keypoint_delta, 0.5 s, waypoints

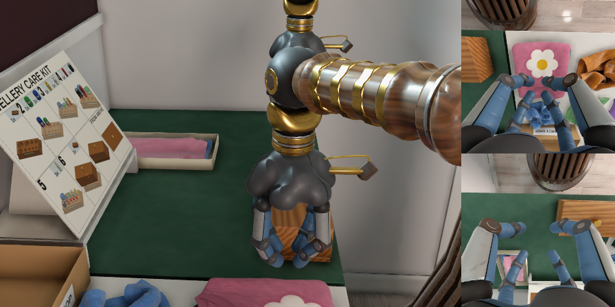R 151 432 1146, -1 100 0, -74 -1 -67, 75, tips 0 -47 179, 47 0 179, 0 47 178, -48 0 179. L 86 488 650, 0 100 1, 67 0 -74, 27, tips 0 24 179, 24 0 179, 0 -23 179, -23 -1 179. Base. Camera 652, 0 44 90, 100 1 0

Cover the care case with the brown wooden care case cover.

R499500502504499503497500497t500499500i500500500m500500500r500500500 L500500499502501497496501504t500499500i500500500m500499500r500500500 B500500500
